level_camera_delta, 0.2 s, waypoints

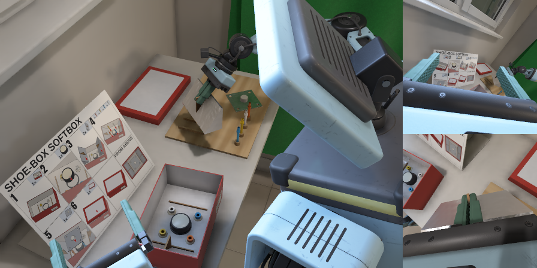R -5 833 1039, -59 76 -28, -44 -1 90, 3. L -168 556 373, -45 7 89, 86 -24 45, 110. Base. Camera 1027, 0 69 73, 100 0 0

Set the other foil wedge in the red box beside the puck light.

R495500453500482499497 L500500500 B500500500
